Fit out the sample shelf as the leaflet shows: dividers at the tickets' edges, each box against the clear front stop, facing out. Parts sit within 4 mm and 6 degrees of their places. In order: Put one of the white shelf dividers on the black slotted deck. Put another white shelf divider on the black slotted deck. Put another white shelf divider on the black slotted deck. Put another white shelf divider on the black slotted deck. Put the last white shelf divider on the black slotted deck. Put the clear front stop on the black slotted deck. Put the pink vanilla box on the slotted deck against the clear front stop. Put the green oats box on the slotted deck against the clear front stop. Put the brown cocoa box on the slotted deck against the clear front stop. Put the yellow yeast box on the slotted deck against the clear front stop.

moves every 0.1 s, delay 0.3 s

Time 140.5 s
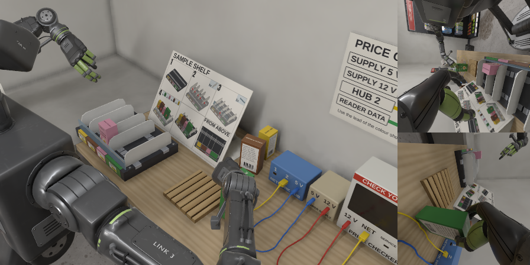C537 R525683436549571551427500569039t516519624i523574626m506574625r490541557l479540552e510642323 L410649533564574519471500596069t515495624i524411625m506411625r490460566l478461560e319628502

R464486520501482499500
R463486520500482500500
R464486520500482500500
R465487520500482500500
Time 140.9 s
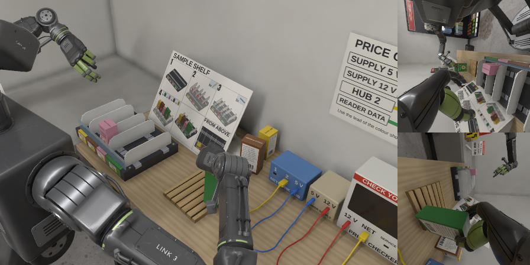C537 R511677444536570561413500550039t516519624i523574626m506574625r490542556l478541551e512654334 L410649533564574519471500596069t515495624i524411625m506411625r490460566l478461560e319628502

R464487520500482500500
R464486520501483500500
R464486520501483500500
R465487519500483499500
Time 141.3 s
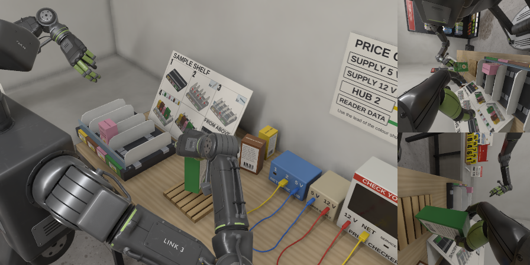C537 R494671454518571569403500524039t516519624i523574626m506574625r490542556l478542551e515662351 L410649533564574519471500596069t515495624i524411625m506411625r490460566l478461560e319628501

R465487519500482499500
R465486520500482500500
R465486520500483500500t499518497m500491497r500501500
R466487520501483500500
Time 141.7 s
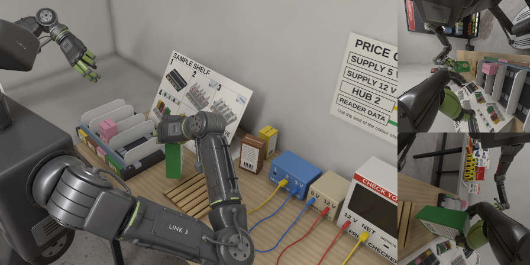C537 R478666464500570571400501498039t516519624i523574626m506574625r490542556l478542551e515664372 L410649533564574519471500596069t515495624i524411625m506411625r490460566l478461560e319628501

R465487520501483500500
R465487520500483500500
R465486520500483500500
R465486520501483500500
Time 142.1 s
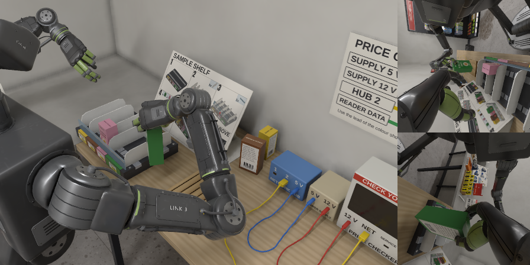C537 R462661474480570569404501471039t515519624i523574626m506574625r490543556l478542551e510662393 L409649533564574519471500596069t515495624i524411625m506411625r490460566l478461560e319628501

R465488520501483499500
R470494517501485499500
R476500513500488500500
R485509507500493500500
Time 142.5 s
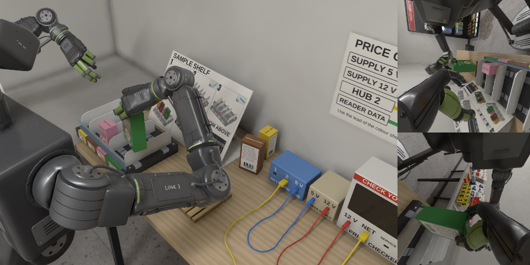C537 R446656484463570561415501447039t515519624i523574626m506574625r490543556l478542551e501656413 L409649533564574519471500596069t515495624i524411625m506411625r490460566l478461560e319628501

R493514502501497500500
R499513500501499500500
R500507499
R500502498
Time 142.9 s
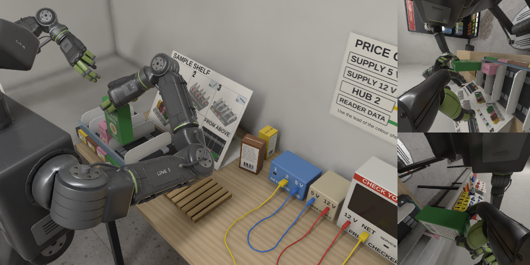C537 R436658489454570555424502435039t515519624i523574626m506574625r490543556l478542551e495656420 L409649533564574519471500596069t515495624i524411625m506411625r490460566l478461560e319627501

Rt501518496
hold
hold
hold
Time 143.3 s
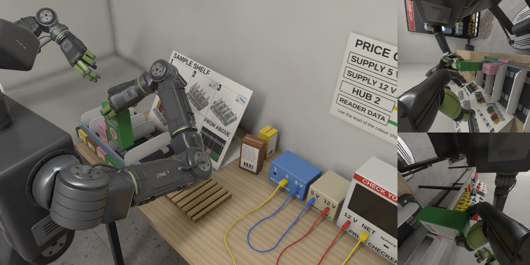C537 R436662489454570555425502434039t515519624i523574626m506574625r490543556l478542551e494657419 L410649533564574519471500596069t515495624i524411625m506411625r490460566l478461560e319627501

hold
R501498498
R501498497
hold
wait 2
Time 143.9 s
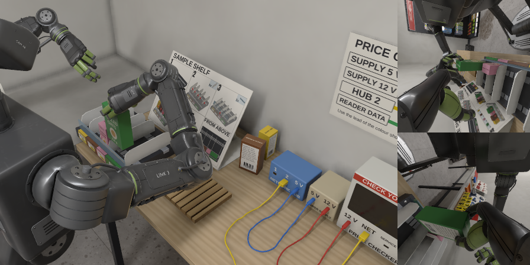C537 R436662489454570555425502434039t515519624i523574626m506574625r490543556l478542551e495657419 L409649533564574519471500596069t515495624i524411625m506411625r490460566l478461560e319628501

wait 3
R500499499
R500501501499499500500
R499504502
R499505502499500500500
